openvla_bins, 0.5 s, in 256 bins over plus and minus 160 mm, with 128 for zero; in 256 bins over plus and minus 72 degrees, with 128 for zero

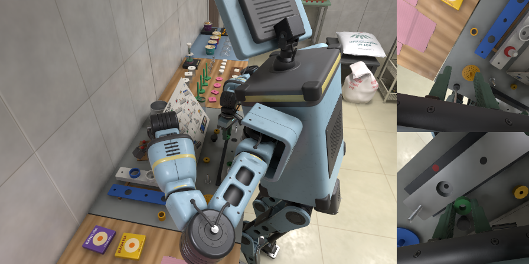R 139 17 1262, 2 76 65, -58 53 -61, 28. L -85 142 827, 2 77 64, -10 -64 76, 39. Base. Camera 916, -3 -77 -64

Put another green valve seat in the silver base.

159 124 129 128 128 128 41 128 128 128 128 128 128 91 128 128 128
